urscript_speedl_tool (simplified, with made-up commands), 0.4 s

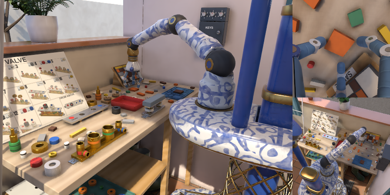R -74 376 1342, 1 100 0, -86 0 52, 63, tips 0 -39 146, 34 20 147, -34 19 147. Base. Camera 1193, 1 32 95, 100 -3 0

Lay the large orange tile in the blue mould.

speedl(in_tool([-0.003, -0.003, 0.046, 0.00, 0.00, 0.00]), a=5)
rq_move(141)
set_thumb([0.000, 0.000, 0.000])
set_index([0.000, 0.000, 0.000])
set_middle([0.000, 0.000, 0.000])
set_base([0.000, 0.000, 0.000])
